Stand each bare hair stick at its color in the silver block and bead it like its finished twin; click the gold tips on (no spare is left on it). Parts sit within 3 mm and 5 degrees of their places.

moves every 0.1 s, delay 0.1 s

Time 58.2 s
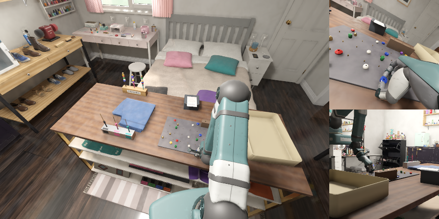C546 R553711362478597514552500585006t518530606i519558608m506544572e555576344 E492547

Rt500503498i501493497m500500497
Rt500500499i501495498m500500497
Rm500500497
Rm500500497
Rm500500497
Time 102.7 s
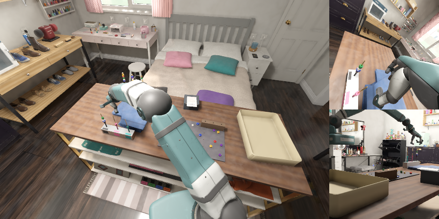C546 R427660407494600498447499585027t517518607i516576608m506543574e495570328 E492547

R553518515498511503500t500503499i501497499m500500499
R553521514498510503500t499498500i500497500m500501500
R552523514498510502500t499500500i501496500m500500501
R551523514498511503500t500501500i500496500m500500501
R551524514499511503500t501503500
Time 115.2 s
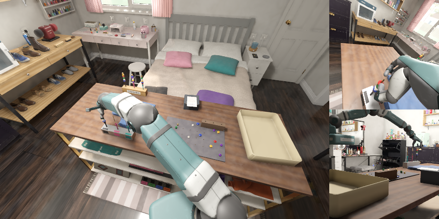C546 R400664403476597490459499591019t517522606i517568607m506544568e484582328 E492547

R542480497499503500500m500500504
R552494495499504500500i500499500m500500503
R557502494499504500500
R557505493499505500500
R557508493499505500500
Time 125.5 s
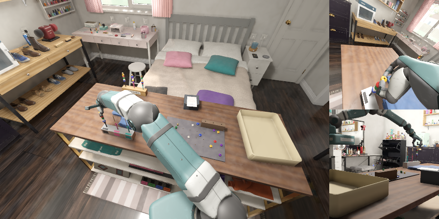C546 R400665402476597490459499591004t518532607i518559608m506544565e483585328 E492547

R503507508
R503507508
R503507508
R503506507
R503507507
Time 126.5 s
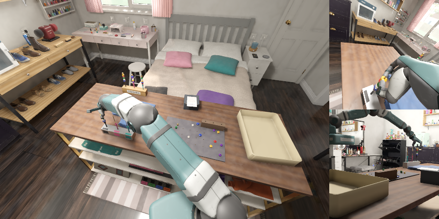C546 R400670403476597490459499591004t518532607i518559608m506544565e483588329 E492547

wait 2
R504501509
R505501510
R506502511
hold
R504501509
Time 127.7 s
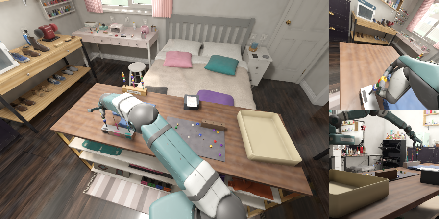C546 R401670404476597490459499591004t518532607i518558608m506544565e483588330 E492547

hold
hold
hold
hold
R504500507t499501499i500498499
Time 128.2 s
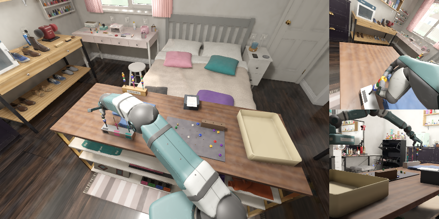C546 R401670404476597490459499591004t518532607i518558608m506544565e483588330 E492547

R504499507499500501500t500501500i500499500
R503498508t500498500i500502500
R503496508t500495500i500504500
R504486508t499491500i499510499m500500502
R508476507499500500500t499492500m500499506
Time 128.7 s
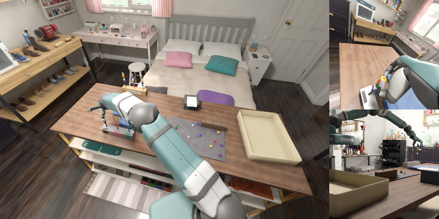C546 R401668404476597490460499592007t518530607i518561608m506544565e483587329 E492547

R523475506499502500500t499498499i499506499m500499507
R540481505499503500500i500501499m500500506
R551490505499505501500i500499500m500500504
R556498504499506501500t500501500
R557504502499505500500m500500502
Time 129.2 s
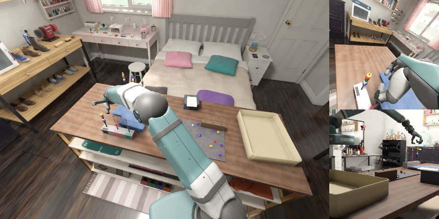C546 R417657404475596492466499594016t517525606i517568607m506543573e494568326 E492547

R557508499499505500500
R557511496499505500500
R556513493499505500500
R555515491499505500500
R555516490499506500500
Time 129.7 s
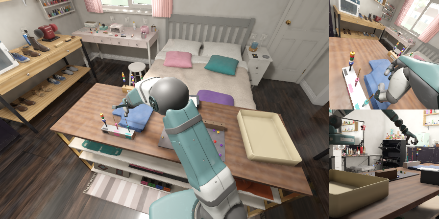C546 R445661399474596495477499597015t517525606i517568608m506543574e505557322 E492547

R555516490499506500500
R554516489499506500500
R553517489500506500500
R554517489500507500500
R554516488499508500500
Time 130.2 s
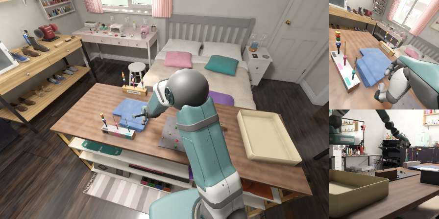C546 R469669391473596498488498599015t517525606i517568608m506543574e513552321 E492547

R554516488499508500500
R553516488499508499500
R553516488500509499500
R553516487500510500500
R553517486500511500500
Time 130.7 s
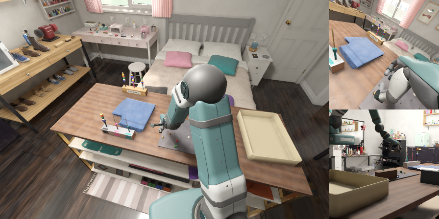C546 R499677382474596503506499600015t517525606i517568608m506543574e524550322 E492547

R552517487500511499500
R552516487499511499500
R552516486499512499500
R551517485500513500500
R550517486500514500500
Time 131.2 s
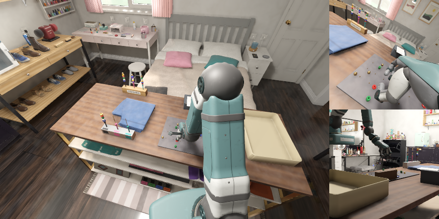C546 R523684374475597507525499597015t517525606i517568608m506543574e534551326 E492547

R549516486500514499500
R549516485500514499500
R548516486500515499500
R548517486499515499500
R547517486499516499500
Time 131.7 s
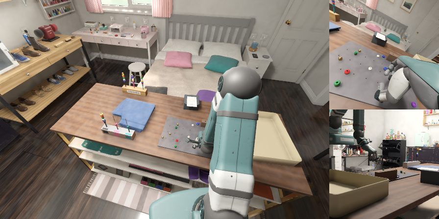C546 R553693365478596515552499586015t517525606i517568608m506543574e553558331 E492547

R547517487500516499500
R546516487500516499500
R544515488499515499500
R540515490499514499500
R530512493500511499500
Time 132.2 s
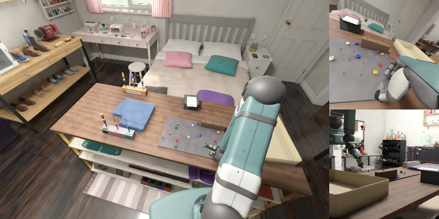C546 R577700357482596520572499570015t517525606i517568608m506543574e569564331 E492547

R519509497500508499500
R509506500499505499500
R502504503
R497503505
hold
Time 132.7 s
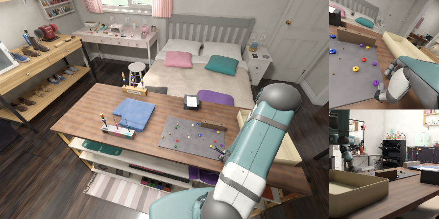C546 R590704353485597521580499560015t517525606i517568608m506543574e578568328 E492547

R493501506
hold
R491503507
R486508510500499500500
R481513513500498500500
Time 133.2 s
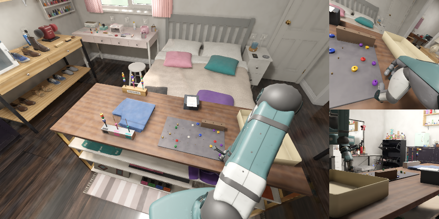C546 R589705353485597521579499561015t517525606i517568608m506543574e578569330 E492547

R483516511500498500500
R488516509
R492512507
R492508506
hold
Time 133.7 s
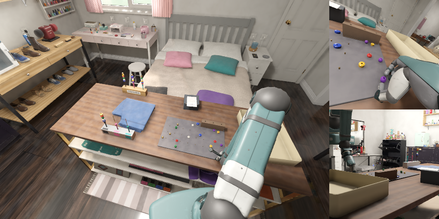C546 R586711355484596521578499562015t517525606i517568608m506543574e579576334 E492547

hold
R493502506
hold
Rt500505500i500495500
hold
Ri501495500
Ri501495500
Rt500502500i501495500
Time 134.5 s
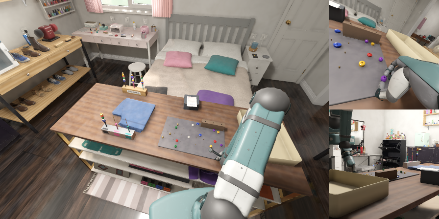C546 R586711354484596521578499562009t517529606i518563608m507543574e579576334 E492547

Rt500502500i500495500
Rt500503500i500495500
Rt500500499i500499499
Rt501503498i501497497m500500498
Rt501505497i501495496m500500497
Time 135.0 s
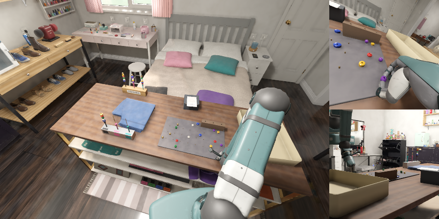C546 R586711355484596521578499562005t517531606i518559608m507543574e579576334 E492547

Rt501504498i501496498
Rt499501500i500498500m500500497
Rt499500500m500500497
Rm500500497
Rm500500497
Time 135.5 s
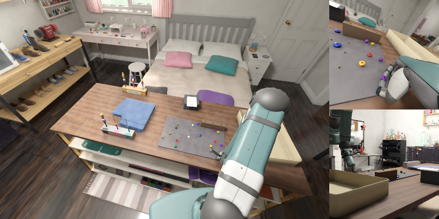C546 R586711355484596521578499562004t518532606i518559608m507544570e579576334 E492547

R492499506
R492488506t500503499i501496499m500500497
R489476507500499499500
R478470511500496499500
R464471516499492500500
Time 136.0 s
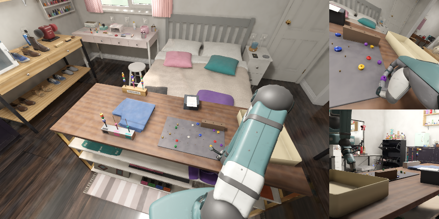C546 R585704355484596522577498564004t518532607i519559608m507544566e574566330 E492547

R453478520499488500500
R446485522500486500500t500503498i501495497m500501499
R444488523500485500500t500504498i501494497
R444488522500485500500m500501498
R444488521500485500500t500505497i501493496
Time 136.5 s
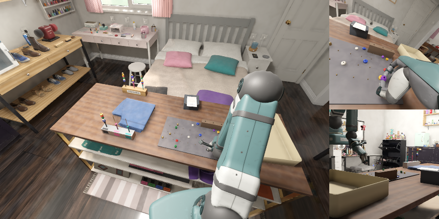C546 R566694362480597517562499579004t518533606i519558608m507544565e559558329 E492547

R444488521500485500500t500506497i501492496
R444488521500486500500
R445488521500486501500
R445488521500487501500
R446489520500487501500m500500499
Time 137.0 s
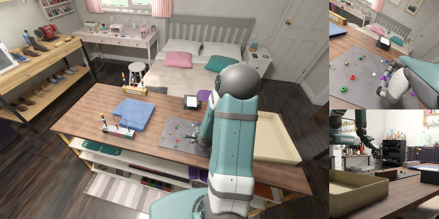C546 R537685373476597511536499593003t518533606i518558608m507545563e539551326 E492547

R447488519500487500500
R447488518500487500500
R448488518500488500500
R449488519500489501500
R449488519500490501500
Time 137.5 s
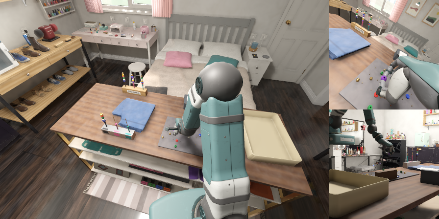C546 R510678382475597505513499599003t518533606i518558608m507545562e527549322 E492547

R450488518500490501500
R451488518500490500500
R452488519500491500500
R452488519500491501500
R452488519500492501500
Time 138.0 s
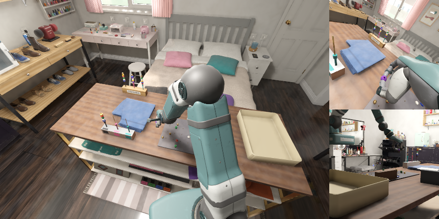C546 R483671391475597500496499600003t518533606i518558608m507545562e517551321 E492547

R453488518500492501500
R453488518500492501500
R453490516500492501500
R453492514500493501500
R452494512500493501500
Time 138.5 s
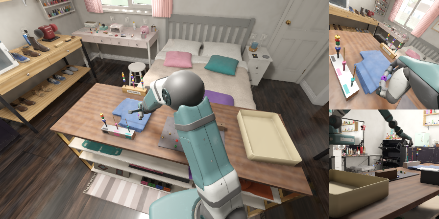C546 R459665398475597496483499598003t518533606i518558608m507545562e510555322 E492547

R452495510500492501500
R453497508500492501500
R458499506499493501500
R468500505499495501500
R479501504500496501500t500505497i501493497
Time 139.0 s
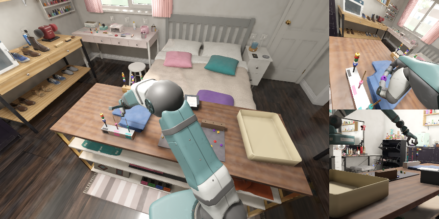C546 R430662400476597492469500595003t518533606i518558608m507545562e497564325 E492547

R488501504t500503498i501495498
R495501505t500502499i501496499m500500501
R500502505i501496498m500500502
hold
Rt500502498
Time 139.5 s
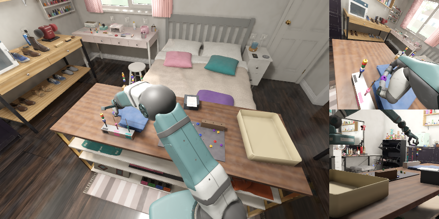C546 R424662400476597492467499594004t518533607i519559609m507545564e495566325 E492547

hold
hold
hold
R503501506
R502502505499499500500
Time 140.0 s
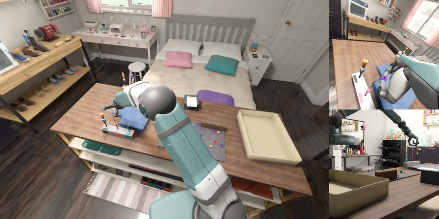C546 R424662400475597492467499594004t518533606i519559608m507545564e495566325 E492547

R500503504
R500504504
R500504504500499501500
R500503504
R500503504
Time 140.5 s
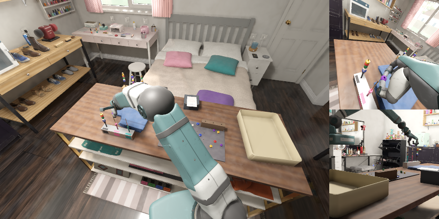C546 R422663398475597492466499594004t518533606i519559608m507545564e494567325 E492547

R501504504499499500500
R502506505
R503506505
R503506506500499501500
R504507506
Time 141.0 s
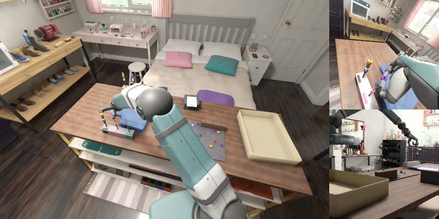C546 R420665398475597492465499594004t518533606i519559608m507545564e493568325 E492547

R504508506
R504508506m500500501
R504507506i501494498m499500500
Ri500496498
Rt500502500i500497500m500499500
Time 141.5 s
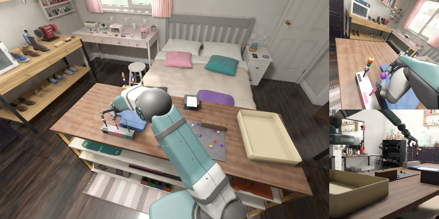C546 R420667398475597492465499594000t518535605i519554606m506545565e492569326 E492547

Rt500502500i500498500m501500500
Rt500504502i500497502m500499510
Rt500504501i500498501
Rt500499501i500501501
Rt500501499i500498498m500501502
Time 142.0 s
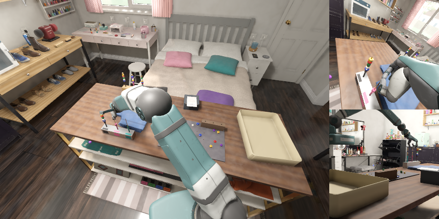C546 R420667398475597492465499594000t518538606i519553608m506543573e492569326 E492547

Rt500503497i501495496m500500497
Rt500506496i501494496
Rm500500497
Rt501506498i501495498m500500497
Rm500500497
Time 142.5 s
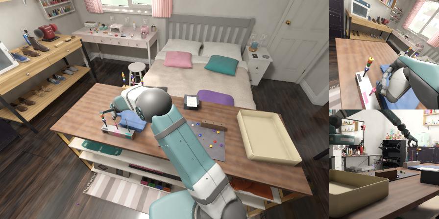C546 R420667398475597492465499594000t517538605i519551607m506543570e492569326 E492547

Rm500500497
Rt501507497i501494497m500500497
hold
Rm500500497
hold
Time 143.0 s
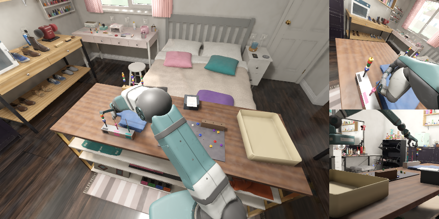C546 R420667398475597492465499594000t518538606i519551607m506544566e492569326 E492547

hold
Rm500501498
hold
hold
hold
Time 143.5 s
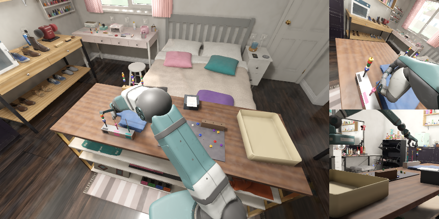C546 R420667398475597492465499594000t518538606i519551607m506545563e492569326 E492547

hold
hold
hold
hold
E506500
E523501
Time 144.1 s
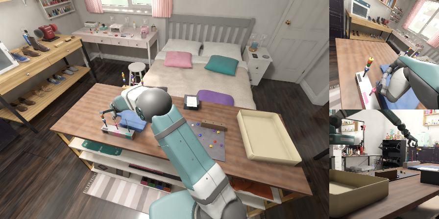C546 R421667398475597492465499594000t518538606i519551607m506545563e492569326 E492547

E550503
E580505
E609506
E633507
E651508
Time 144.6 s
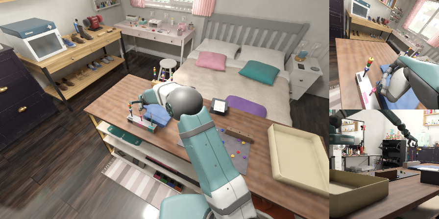C547 R472667414474597499494499600000t518538606i519551607m506545563e521569324 E509548

E662509
E665510
E659509
E646508
E626507
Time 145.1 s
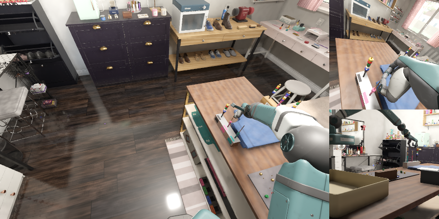C550 R632665362484597520576499565000t518538606i519551607m506545563e589568270 E562551

R507502497 E600506
E568504
hold
hold
hold
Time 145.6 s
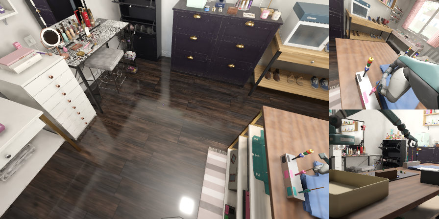C552 R675665295494597525596499527000t518538606i519551608m506545563e597567229 E587552

hold
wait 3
E497500
E482499
E456498
E426496
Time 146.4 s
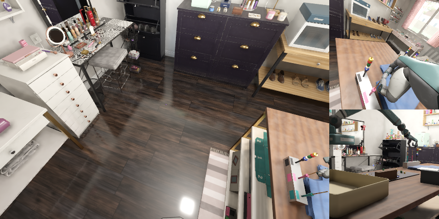C552 R674665298493597525596499529000t518538606i519551608m506545563e597567231 E586552

E396494
E371493
E352492
E340491
E336490
